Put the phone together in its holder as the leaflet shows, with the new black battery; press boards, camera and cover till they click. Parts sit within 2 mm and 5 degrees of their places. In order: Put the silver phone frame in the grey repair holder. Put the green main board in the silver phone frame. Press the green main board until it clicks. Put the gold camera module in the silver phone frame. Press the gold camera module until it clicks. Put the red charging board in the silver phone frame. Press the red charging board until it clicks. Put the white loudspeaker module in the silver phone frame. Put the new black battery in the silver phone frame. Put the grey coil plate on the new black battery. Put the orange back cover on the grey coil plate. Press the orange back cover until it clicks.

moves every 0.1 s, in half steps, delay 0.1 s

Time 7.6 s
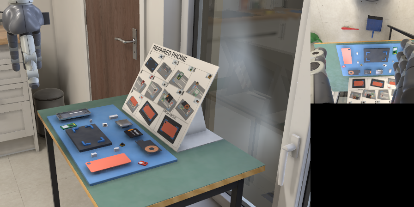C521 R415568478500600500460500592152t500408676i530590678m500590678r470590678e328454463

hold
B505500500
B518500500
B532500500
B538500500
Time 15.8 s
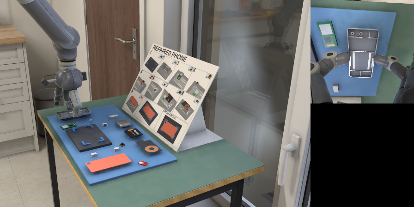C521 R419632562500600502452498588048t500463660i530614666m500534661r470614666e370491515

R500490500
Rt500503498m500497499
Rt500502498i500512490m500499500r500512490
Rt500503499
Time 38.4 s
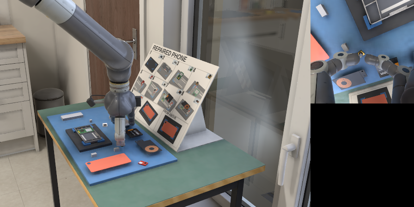C521 R472634506500600502497498600009t500483658i530623658m500515660r470617663e398505477

R501510498r500507494
R501506498
R501504498
hold
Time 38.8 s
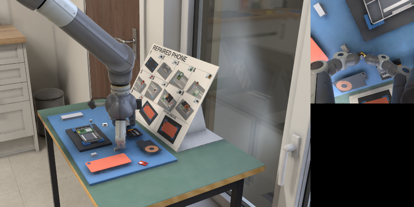C521 R472636506499600502498498600009t500483658i530623658m500515660r470625657e399507477

hold
R500500500
hold
Rt500504500m500496500
Rt500505500m500495500
Rt500505500
Rt500504500m500495500
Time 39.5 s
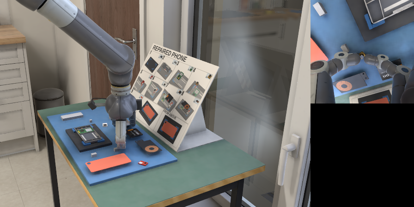C521 R472636506500600502498498600006t500484658i530623658m500513660r470625657e399507477

Rt500500499i500501499m500498499
R500498500t500501498i500499501m500496498r500497502
R500496500i500497503r500495504
R500490500t500503498i500496503m500496498r500494505
R500486500i500496503r500492506
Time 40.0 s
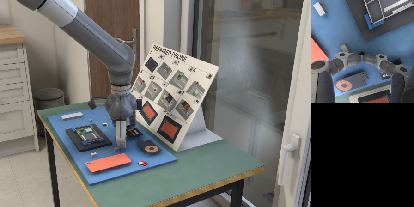C521 R473636506500600502498498600002t500486658i530622660m500511660r470622659e399507477

R500488500t500503499i500497503r500492506
R500492500i500494504
R500494500r500496503
hold
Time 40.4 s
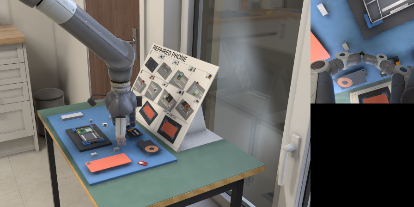C521 R473633506500600502498498600002t500486658i530617663m500511661r470614666e398505477

Ri500497502r500498501
hold
R499500502
R491492508500502500500
R480484515500506500500
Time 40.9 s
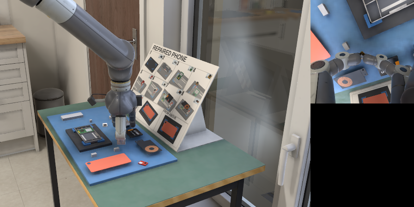C521 R472633506500600502498498600002t500486658i530611667m500511661r470611667e398505477

R467480527500510500500
R454482537500512503500
R445486548499514504500
R438488553499518504500
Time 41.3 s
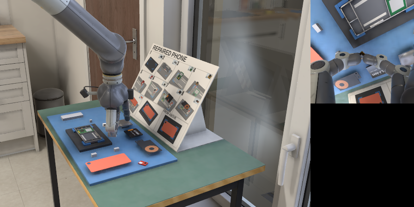C521 R464629513499600502506498600002t500486658i530611667m500511661r470611667e394499480

R433492556500518503500
R434498554500518503500
R438502550499516504500
R447506545499514504500
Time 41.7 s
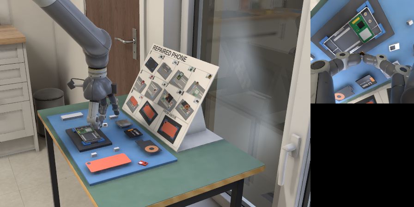C521 R450628525497600502520499598002t500486658i530611667m500511661r470611667e388493487

R458510535500512503500
R468510526500508503500
R480510517500506503500
R488510508
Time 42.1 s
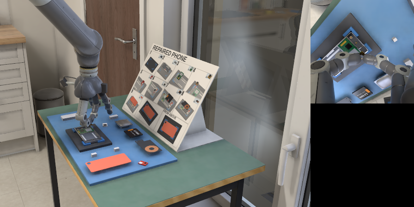C521 R442630531495600502527499596002t500486658i530611667m500511661r470611667e385491493

R495506503
hold
hold
hold
R500502500
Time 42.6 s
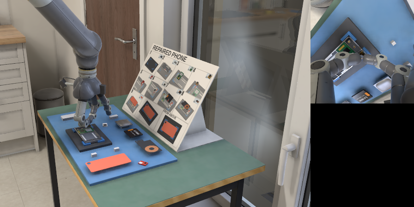C521 R440631533495600502529500596002t500486658i530611667m500511661r470611667e385492494

R500506500
R500508500501500498500
R501508498
R501506498
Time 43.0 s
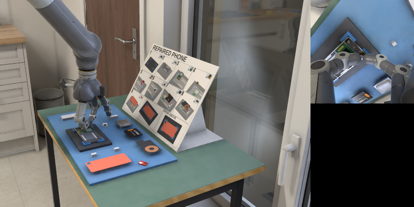C521 R440632533495600502529499596002t500486658i530611667m500511661r470611667e385492494

R502504501
hold
R500500500
hold
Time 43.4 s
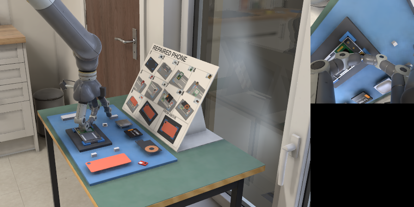C521 R440633533495600503529499596002t500486658i530611667m500511661r470611667e386493494

hold
Rt500501499m500498499
Rt500500499m500499500
Rt500498500m500502500
Rt500498500
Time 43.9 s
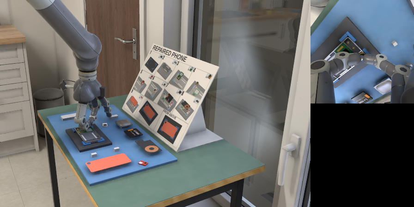C521 R440633533495600503529499596002t500486658i530611667m500511661r470611667e386493494

hold
Ri500506496m500502500r500506496
R500498500i500510493r500510493
R500494500i500511492r500511492
R498492496498500499500i500508493r500508493
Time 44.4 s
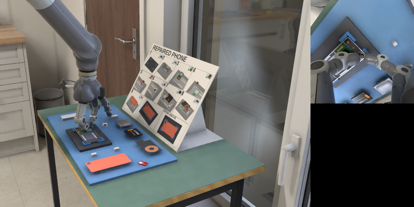C521 R440633533495600503529499596006t500484658i530613666m500513661r470613666e386493494

R495492491497500495500r500505496
R495496491498500493500i500502498r500503497
R496498492498500493500i500505496
R498502493i500505496
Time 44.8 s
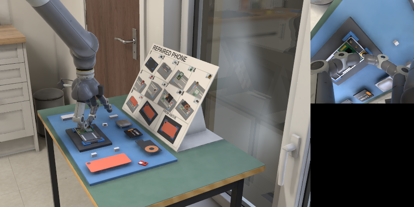C521 R440632531498600501529499596007t500484658i530619662m500514661r470624657e384490494

R498502496i500505496
hold
Rr500501500
hold
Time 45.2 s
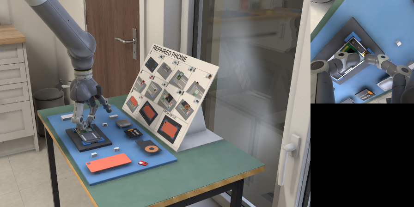C521 R439632530500600501529499596007t500484658i530624657m500514661r470624657e383489495

R500502500
R500506500
R500508500
R500510500
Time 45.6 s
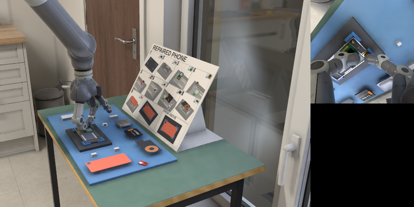C521 R440632530500600500529500596006t500484658i530625657m500514660r470625657e383490495

R500512500
R498514499500500500500m500501501
R498514496m500501503
R498512496m500502504
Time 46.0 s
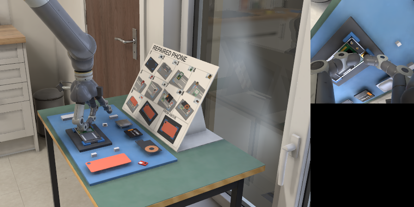C521 R440633531501600501529499596005t500484658i530625656m500512657r470625657e384490495

R498512496m500503505
hold
Rm500504506
Rm500505507
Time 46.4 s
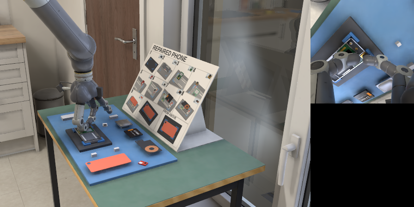C521 R440633531501600501529499596004t500484658i530625656m500511657r470625657e384491495

hold
Rm500506508
R498514493m500507508
R498516493
Rm500508508
hold
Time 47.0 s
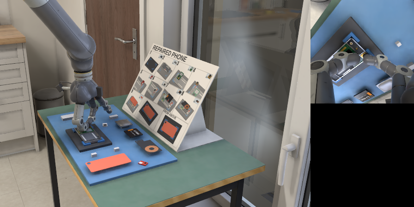C521 R440633531501600501528498596004t500484658i530625656m500512658r470625657e384490495

R498516493m500508508
Rm500509509
hold
R499518494m500509509
R499516494t500492499m500519508
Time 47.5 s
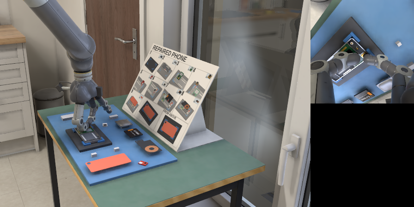C521 R440633531501600502528498596005t500484658i530625656m500512659r470625657e384490495

R499512494t500490500m500524508
R499508494m500526507
R500502500t500495500m500525507
R500498503m500522507
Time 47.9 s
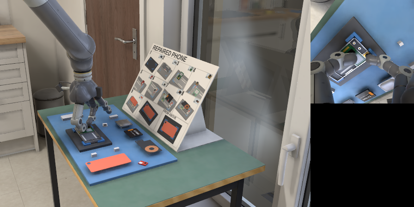C521 R440633529501600501529499596020t500476658i530625656m500520660r470625657e384490494

R500494503m500509502
R504488495500506500500m500496498
R513488485500516500500m500487495
R527492470500530500500m500487495
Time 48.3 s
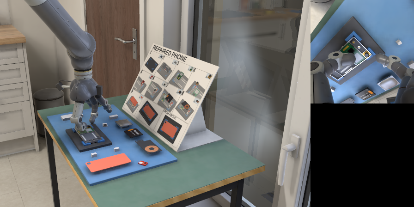C521 R440632530500600501529499596041t500474658i530625656m500539666r470625657e383489494

R543494458501544498500m500491497
R556494442501558498500
R565496431503570500500
R570500428503576500500
